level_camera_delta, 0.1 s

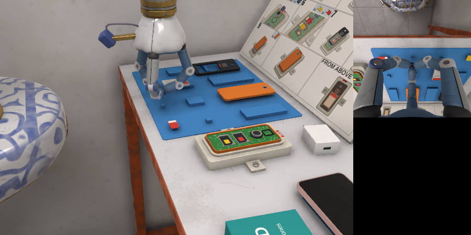R -31 303 585, 0 100 0, 23 0 97, 9, tips 0 -13 132, 11 7 132, -11 6 132. Camera 337, 0 52 85, 100 1 0

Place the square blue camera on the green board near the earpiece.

R516488489500500500498t500501499i499500499m501499499
